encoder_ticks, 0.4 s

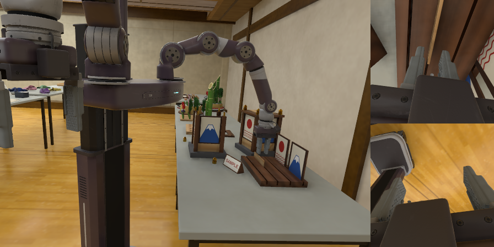R joints 60 27 0 118 0 34 -60, 239 -499 349, 0 0 -100, 0 -100 0, 94. L joints 31 68 18 68 1 25 88, 455 421 89, 1 0 -100, 87 49 1, 26. Torso joints 867. Base. Camera 570 -701 443, -42 88 -22, 89 44 5
2733,2357,2048,3395,2048,2440,1363,94,2397,2827,2258,2817,2055,2333,3049,26,867,0,0,2048

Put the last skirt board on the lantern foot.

2733,2358,2048,3395,2048,2440,1363,94,2407,2895,2251,2763,2056,2326,3039,26,867,0,0,2048
